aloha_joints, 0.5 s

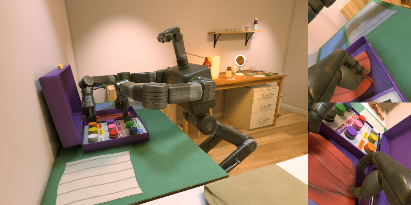R joints 103 24 -82 61 116 -73 -57, 632 -67 38, 0 2 -100, 0 100 2, 56, tips 15 11 124, 24 82 125, 6 82 125, -10 40 66, -22 39 59. L joints 113 26 -95 106 105 -49 -15, 447 -50 40, 0 -1 -100, 0 100 -1, 0, tips 16 -39 122, 24 -48 125, 5 -37 119, -10 -43 56, -22 -42 50. Torso joints 130. Base. Camera 588 983 440, -28 -91 -31, -95 31 -4
[1.964, 0.458, -1.665, 1.844, 1.837, -0.861, -0.259, 0.00, 0.016, -0.039, 0.122, 0.024, -0.048, 0.125, 0.005, -0.037, 0.119, -0.010, -0.043, 0.056, -0.022, -0.042, 0.050, 1.795, 0.418, -1.436, 1.061, 2.026, -1.272, -0.989, 0.59, 0.015, 0.011, 0.124, 0.024, 0.082, 0.125, 0.006, 0.082, 0.125, -0.010, 0.040, 0.066, -0.022, 0.039, 0.059, 0.130, 0.000, 0.000, 0.000]

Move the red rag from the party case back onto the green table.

[1.963, 0.458, -1.666, 1.844, 1.837, -0.861, -0.258, 0.00, 0.020, -0.067, 0.108, 0.018, -0.031, 0.116, 0.004, -0.032, 0.116, -0.011, -0.043, 0.056, -0.021, -0.042, 0.050, 1.791, 0.424, -1.434, 1.063, 2.025, -1.273, -0.994, 0.59, 0.015, 0.010, 0.124, 0.023, 0.082, 0.125, 0.007, 0.082, 0.125, -0.010, 0.040, 0.066, -0.022, 0.039, 0.059, 0.130, 0.000, 0.000, 0.000]
